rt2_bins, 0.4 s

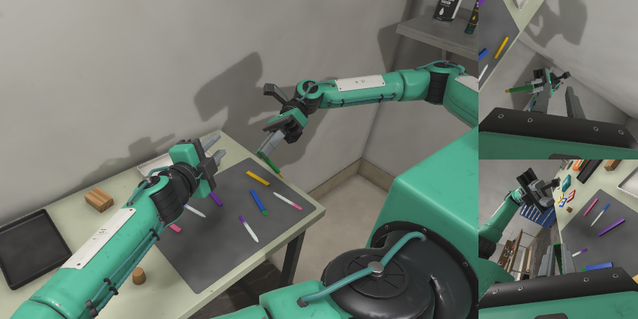R 507 25 148, -29 91 -29, 73 1 -69, 12. L 533 141 197, 45 -89 -8, 40 12 91, 27. Camera 16 495 684, 60 -48 -64, -60 -80 5

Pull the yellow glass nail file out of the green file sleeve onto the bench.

0 144 98 143 145 178 80 255 121 89 120 138 68 66 192
